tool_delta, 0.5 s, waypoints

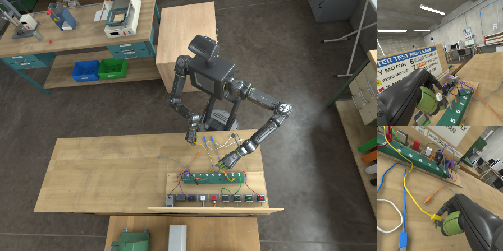R -166 1441 562, 6 100 -2, -41 1 -91, 0, tips 16 37 124, 18 58 126, 6 45 63, -10 43 56, -22 42 51. L 2 1264 343, -62 78 -6, 54 47 70, 15, tips 15 -25 124, 15 -68 126, 7 -43 74, -10 -40 66, -21 -39 60. Base. Camera 1492, -13 89 44, 99 15 0

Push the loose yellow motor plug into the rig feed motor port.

R516499490500536516500t503522491i502479491m500500500r500500500l500500500 L555547550482511489492t500498500i500502500m500500500r500500501l500500500 B500500500
